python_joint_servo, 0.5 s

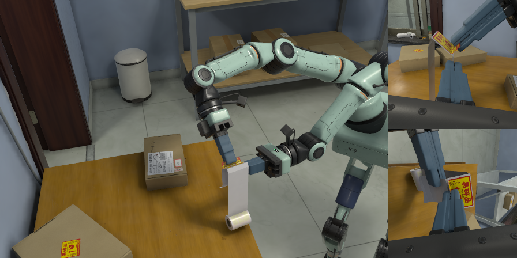R joints 37 41 40 41 2 79 12, 526 -326 213, 38 62 -68, 35 59 73, 0. L joints -66 71 -40 80 -162 45 -5, 507 -300 172, 85 -53 3, -51 -84 -16, 0. Torso joints 276. Camera 1183 48 875, -65 -47 -60, -55 83 -6
right.servo_j([0.644, 0.716, 0.707, 0.710, 0.028, 1.384, 0.212])
right.gripper.move(0.000)
left.servo_j([-1.156, 1.235, -0.704, 1.395, -2.828, 0.780, -0.081])
left.gripper.move(0.000)
torso.move(0.276)

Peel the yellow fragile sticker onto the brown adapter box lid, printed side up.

right.servo_j([0.647, 0.716, 0.710, 0.709, 0.036, 1.384, 0.217])
left.servo_j([-1.157, 1.239, -0.702, 1.397, -2.827, 0.768, -0.085])
